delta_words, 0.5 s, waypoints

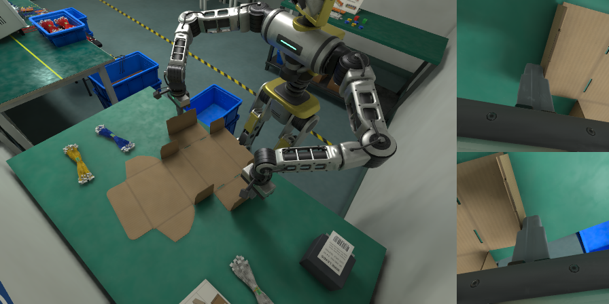R -156 705 739, 0 100 1, -62 -1 78, 0. L 151 705 352, 0 100 -1, -62 1 78, 0. Base. Camera 787, 7 79 61, 100 -9 0

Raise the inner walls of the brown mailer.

R right 39 down 44 near 49 tipaway 0 L left 40 down 44 away 50 tipaway 0 B500500500
